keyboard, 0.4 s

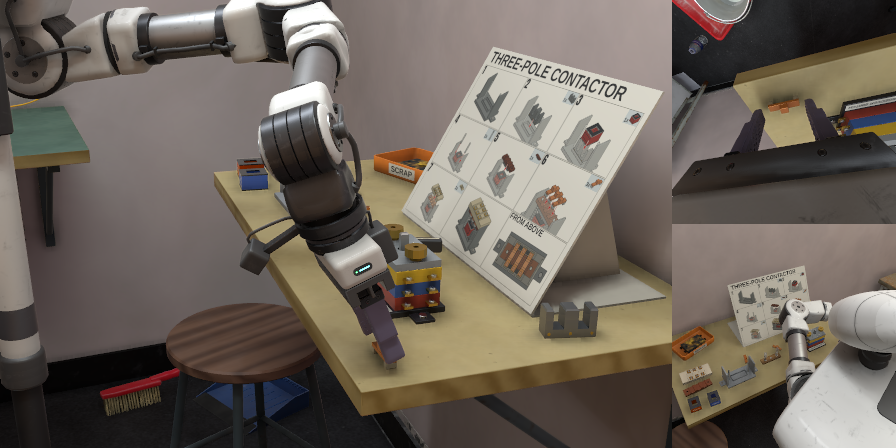R 45 394 800, 35 93 11, -30 0 96, 57. Base. Camera 424, 0 32 95, 100 0 0

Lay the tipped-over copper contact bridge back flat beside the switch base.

> d2 r1 k5 j15
